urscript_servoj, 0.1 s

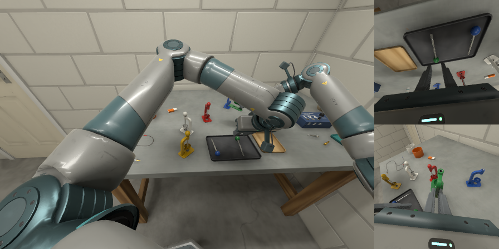R joints 81 7 -52 57 -77 85 -31, 724 108 977, -14 76 -63, 96 -7 -29, 9. L joints 109 15 -103 115 -103 98 -50, 600 70 907, 48 30 -82, -53 85 0, 31. Torso joints 550. Camera 129 47 1286, 65 42 -63, 54 -84 0
servoj([1.4180, 0.1296, -0.9101, 0.9950, -1.3479, 1.4779, -0.5400]) # right
rq_move(236) # right
servoj([1.9053, 0.2656, -1.7936, 2.0028, -1.8036, 1.7103, -0.8810]) # left
rq_move(192) # left
set_torso([0.550])

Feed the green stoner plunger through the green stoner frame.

rq_move(255) # right
servoj([1.8776, 0.2660, -1.8159, 1.9994, -1.8383, 1.6958, -0.8744]) # left
